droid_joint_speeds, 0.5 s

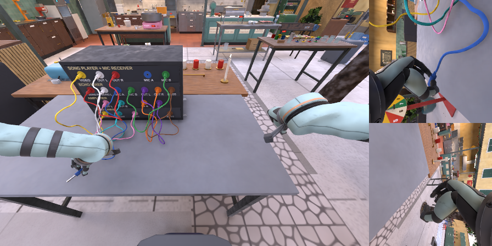R joints 88 89 -72 135 84 -108 91, 478 -332 197, 7 -53 -85, 100 4 6, 14, tips 14 21 90, 15 58 91, 5 37 62. L joints 100 77 -118 124 107 -123 163, 373 403 47, -43 31 -85, -52 -85 -5, 4, tips 15 -27 91, 15 -49 92, 5 -37 54. Torso joints 197. Base. Head 0 35. Camera 177 0 519, 70 0 -71, 0 -100 0

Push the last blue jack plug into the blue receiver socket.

[0.00, 0.00, 0.00, 0.00, 0.00, 0.00, 0.00, 0.82, 0.000, 0.000, 0.000, 0.000, 0.000, 0.000, 0.000, 0.000, 0.000, 0.47, 0.22, 0.22, 0.13, 0.17, -0.25, -0.60, 1.00, 0.000, 0.000, 0.000, 0.001, 0.002, -0.001, 0.000, 0.000, -0.002, 0.000, 0.000, 0.000, 0.000, 0.00, 0.00]
